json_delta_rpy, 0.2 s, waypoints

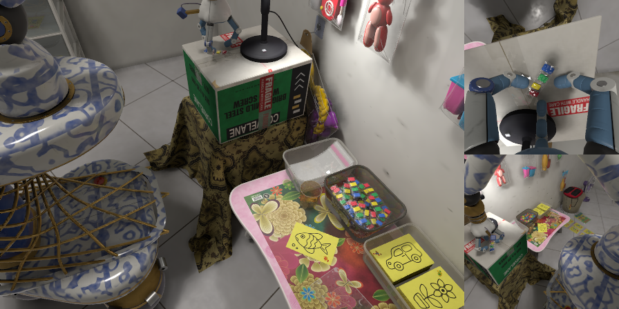R 521 211 589, -1 0 -100, 61 80 -1, 44, tips 0 -30 133, 26 15 133, -26 15 132. Camera 257 -671 1089, 22 65 -72, 94 -35 -3

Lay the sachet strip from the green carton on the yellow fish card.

{"arm": {"position": {"x": 1.4, "y": 2.8, "z": -4.1}, "thumb": {"thumb_x": 0.0, "thumb_y": -0.7, "thumb_z": 0.2}, "index": {"index_x": 0.1, "index_y": 0.6, "index_z": -0.6}, "middle": {"middle_x": -0.1, "middle_y": 0.0, "middle_z": -0.1}}}
